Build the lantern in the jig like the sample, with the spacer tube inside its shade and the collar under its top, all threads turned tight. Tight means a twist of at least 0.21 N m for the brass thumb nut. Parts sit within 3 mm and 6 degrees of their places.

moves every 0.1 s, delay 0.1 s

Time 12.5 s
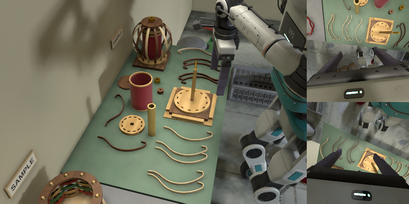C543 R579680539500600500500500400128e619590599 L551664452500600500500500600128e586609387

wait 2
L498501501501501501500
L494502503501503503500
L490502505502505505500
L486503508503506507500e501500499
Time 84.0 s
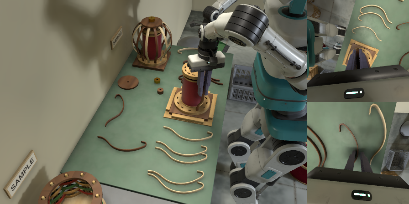C543 R566739590500600500538500592021e625644627 L546702478501600495403500476011e554594419

L500505500
hold
hold
hold
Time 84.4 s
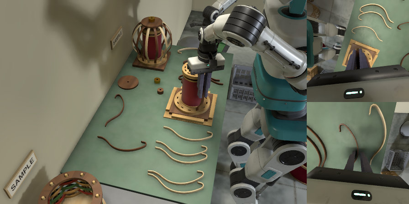C543 R566739590500600500538500592021e625644627 L546704478501600495403500476011e553595419

R500500500500500500479 L500500500500500500517
hold
hold
hold
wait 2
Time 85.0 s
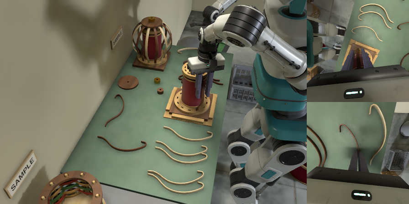C543 R566739590500600500538500592005e625644627 L546704478501600495403500476028e553595419

R500492500 L500493499
R500479499 L500481498e509491493
R499464499498496501500 L501467497501501500505
R499452499495488502500 L501456497502504500500
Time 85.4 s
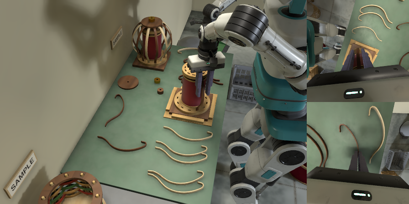C543 R566730589499600499536502593005e629643627 L546696477501600496403500476028e557591415

R500446497492481503500 L501450499504509500509
R500445495490477503500 L500448502506516500500
R497446490489475504500 L499454506509524501512e512502471
R493448483489474506500 L496463511513531504500e507508472
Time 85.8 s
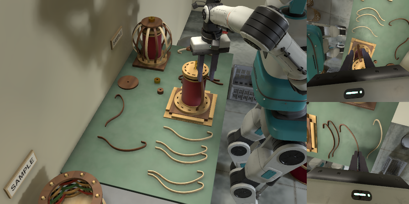C543 R565706587496599484504516599005e637644627 L546674478500600506400500500040e563590403

R489452473490474508500 L494470515515535507500e501515472
R485458464490475509500 L494475518516538508500e496521475
R482464458490477510500 L494477520517539509500e495524478
R481469455491479510500 L494477520517539510500e494524481
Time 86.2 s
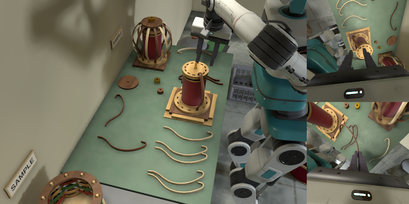C543 R559687572492594467464528589005e630640627 L544662486499595531416482551040e562598392

R481471453491480511500e475482498 L495476519517539514500e494523484
R481472453491480511500 L494475519517537518500e495522485
R481471453491480511500 L494476519517534521500e496521487
R481472453490480511500 L495477518517532521500e496521489
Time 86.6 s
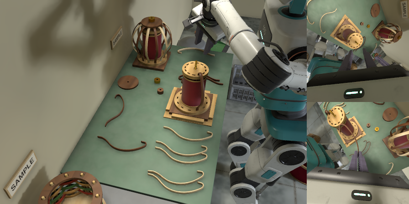C543 R551675552489588453435529570005e618631626 L541651494500584554463449578040e560608385

R482473453490480512500 L496479515515528518500e495519492
R484474451490480513500 L496483512512522515500
R486478450491480514500 L498488509509516511500
R488483450491481515500 L499493506506510507500
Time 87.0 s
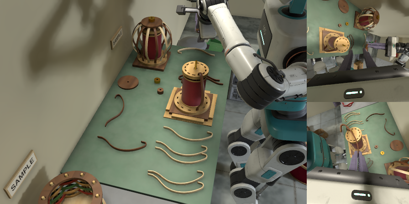C543 R544665533490579440414524545004e604626621 L540644499503573568501432573040e558615383

R491489457492485513500 L500501507503505504500
R495494471494490509500 L502511514501502501500
R498497485496494506500 L503519520
R499499495 L503523523
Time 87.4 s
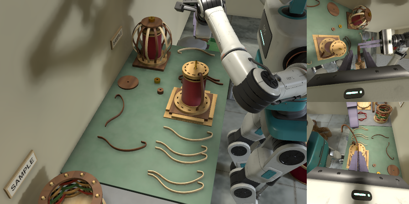C543 R541660517491572431404512525004e596626618 L540646504504571571509429570040e555616386

R500500499 L503521521
L502517516e493499511
L502510510e497497507
L501504504
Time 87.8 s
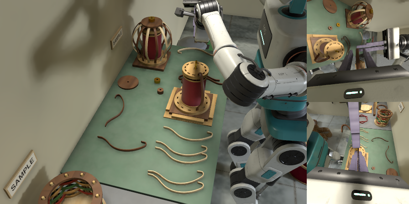C543 R541660516491571430403511524004e596626618 L541655512505571571509429570040e552616391

hold
hold
hold
hold
L499502500500502498500
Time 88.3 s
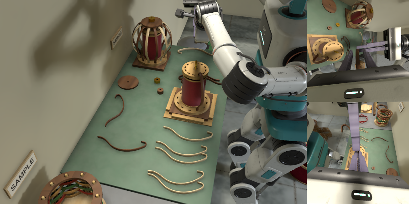C543 R541660516491571430403511524004e596626618 L542655513505571571509429570040e552616391

L498503501500504496500
L498503501500504496500
L499502501500504497460
hold
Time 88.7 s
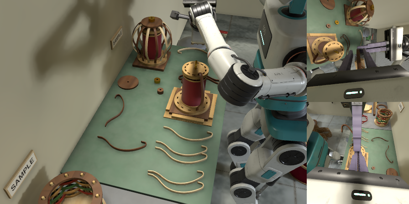C543 R541660516491571430403511524004e596626618 L541656513512570570509429569040e549619393

hold
hold
hold
hold
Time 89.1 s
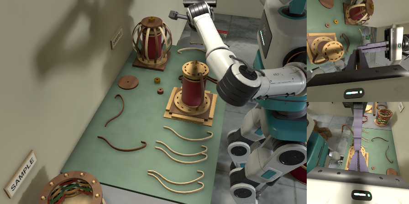C543 R541660516491571430403511524004e596626618 L541656513513570570510429569011e549620393

R500500500500500500520
hold
hold
hold
R500498502
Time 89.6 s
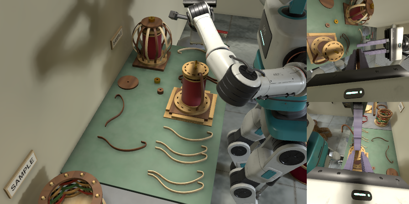C543 R541660516491571430403511524024e596626618 L541656513513570570509429569011e549620393

R501490510
R503483521500501499500e514496505 L499499500499499500500
R505488535503506495500 L496496495494496499500
R508500545505512491500 L492493489489492498500
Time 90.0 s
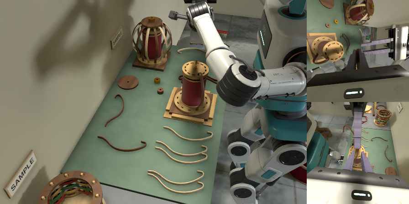C543 R542655525490572432405513528024e602625620 L540656512511572568507431572011e549618394

R509514549507517487500 L486488483481488497500
R510525550509520485497 L480483476475483495500
R510530550509521484500 L475482467469476495500e511454534
R511530549509521484500 L472484459467472496500e514455539
